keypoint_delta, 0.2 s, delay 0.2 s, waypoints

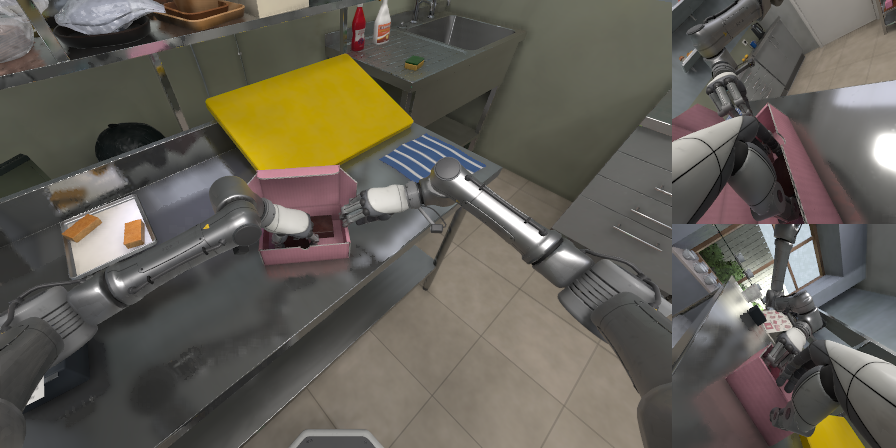R 45 560 498, -58 78 23, -81 -50 -32, 30, tips 15 28 134, 26 74 136, 7 73 136, -10 44 71. L -98 601 451, -4 98 21, -99 0 -15, 40, tips 12 -11 134, 16 -87 135, 7 -47 74, -11 -44 66. Base. Head 0 49. Camera 1479, 0 75 66, 100 0 0

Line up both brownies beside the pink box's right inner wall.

R499503500499499498506505501t500500500i501498499m500500500r500500499 L506498501516501504488501495t500498500i500503500m500500500r500500500 B500500500 E501500
